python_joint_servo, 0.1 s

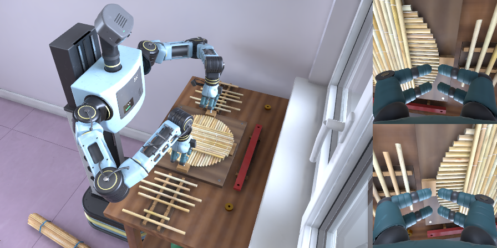R joints 75 46 -65 120 90 -101 -18, 399 -125 61, 0 11 -99, 0 99 11, 9, tips 19 -12 109, 19 12 109, -19 12 109, -19 -12 109. L joints 68 55 -57 122 90 -103 -26, 399 178 62, 1 -12 -99, 0 99 -12, 9, tips 19 12 109, 19 -13 109, -19 -13 109, -19 12 109. Torso joints 543. Base. Camera 710 -888 1048, -26 66 -70, 93 37 1
right.servo_j([1.307, 0.802, -1.127, 2.089, 1.564, -1.771, -0.322])
right.gripper.move(0.009)
right.move_thumb(0.019, -0.012, 0.109)
right.move_index(0.019, 0.012, 0.109)
right.move_middle(-0.019, 0.012, 0.109)
right.move_ring(-0.019, -0.012, 0.109)
left.servo_j([1.195, 0.961, -0.991, 2.132, 1.575, -1.796, -0.458])
left.gripper.move(0.009)
left.move_thumb(0.019, 0.012, 0.109)
left.move_index(0.019, -0.013, 0.109)
left.move_middle(-0.019, -0.013, 0.109)
left.move_ring(-0.019, 0.012, 0.109)
torso.move(0.543)
base.move(0.000, 0.000, 0.000)

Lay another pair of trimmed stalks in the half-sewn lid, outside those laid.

right.servo_j([1.305, 1.017, -1.110, 2.144, 1.599, -1.803, -0.469])
right.move_index(0.019, 0.013, 0.108)
right.move_middle(-0.019, 0.013, 0.108)
left.servo_j([1.172, 1.143, -0.961, 2.149, 1.587, -1.821, -0.612])
left.move_middle(-0.019, -0.012, 0.108)
left.move_ring(-0.019, 0.011, 0.108)
